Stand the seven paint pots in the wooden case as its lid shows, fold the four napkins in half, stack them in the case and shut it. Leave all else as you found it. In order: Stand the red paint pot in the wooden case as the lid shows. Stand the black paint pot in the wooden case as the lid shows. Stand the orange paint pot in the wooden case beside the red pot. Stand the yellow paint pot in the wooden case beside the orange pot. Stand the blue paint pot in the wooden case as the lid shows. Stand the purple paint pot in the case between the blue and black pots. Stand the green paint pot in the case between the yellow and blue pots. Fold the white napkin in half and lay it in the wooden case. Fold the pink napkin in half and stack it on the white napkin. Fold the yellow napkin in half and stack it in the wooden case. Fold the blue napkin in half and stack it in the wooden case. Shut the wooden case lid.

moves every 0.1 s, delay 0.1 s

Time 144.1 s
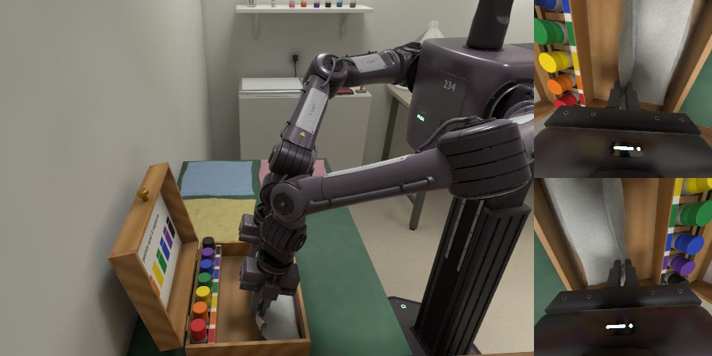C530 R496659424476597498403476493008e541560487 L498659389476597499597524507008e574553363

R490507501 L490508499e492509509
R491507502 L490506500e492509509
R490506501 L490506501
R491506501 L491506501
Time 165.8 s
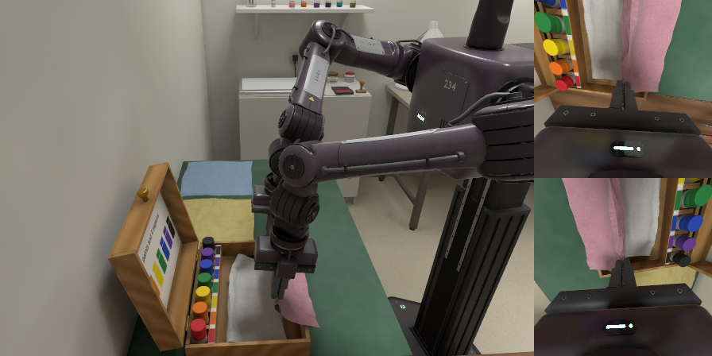C530 R505643431486599499401486494002e538543496 L508643386487599499599513506002e580545359

R484511501500500505500 L484511500500500505500
R486512500500500504500 L486512499499500505500
R487513501500500504500e499519494 L487513500499500504500
R487513501500500504500 L487512500500500504500
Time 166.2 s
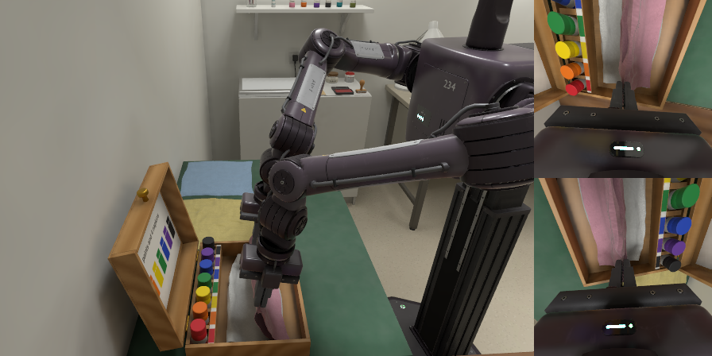C530 R497649430480598499402480494002e539547493 L500649386480598499598520506002e577549361

R487513502500500504500 L487512501500500504500
R489512501500500503500 L489512500
R491512501500500502500e501517494 L491512500499499502500
R492511501e499520496 L492511500
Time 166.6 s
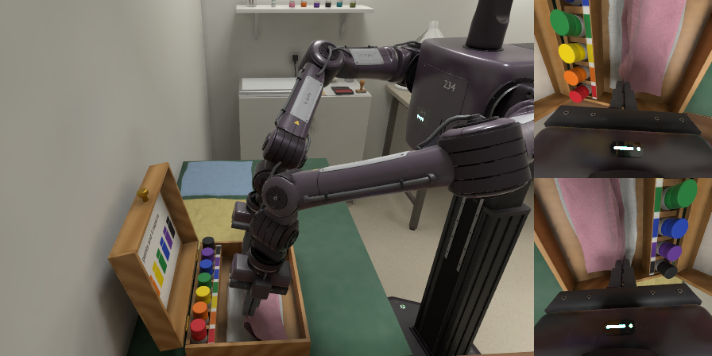C530 R491655430475597499403475494002e538554491 L494655385475597499597525505002e574553363

R493512502e502518493 L493511500500500501500
R493512502e503517491 L493511500
R493511501e504518492 L493511500e489509511
R494509501e505516492 L494509500
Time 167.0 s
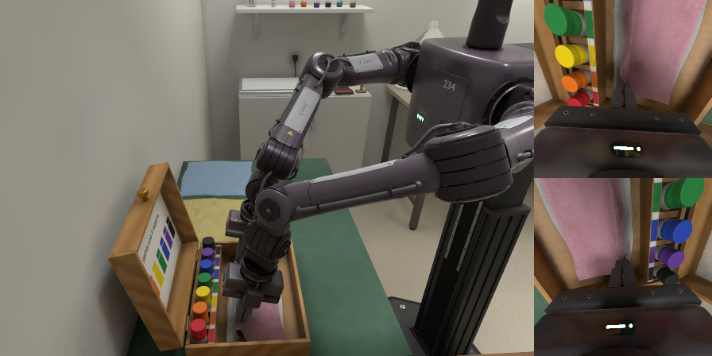C530 R487660430475597499403474494002e539560490 L490660385474597498596526506002e571557366

R496506502e505513494 L495506501
R499503502 L499503501
hold
hold
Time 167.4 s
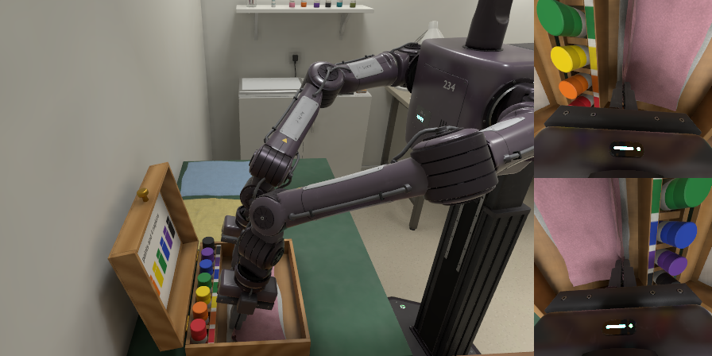C530 R485664429475597499403475494002e540565488 L487664385474597498596526506002e569559369

hold
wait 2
L502499500
hold
L501499500
